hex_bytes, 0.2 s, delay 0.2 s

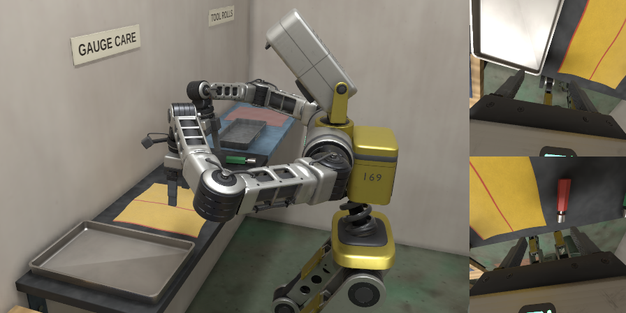R -70 552 1341, 19 98 -8, 33 1 95, 86. L -138 528 1012, -8 100 2, 24 0 97, 88. Base. Camera 1553, 0 39 92, 100 -1 0

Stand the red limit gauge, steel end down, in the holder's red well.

8E58B68B18366FE8B15867679FE9117F888784C5D1800800800
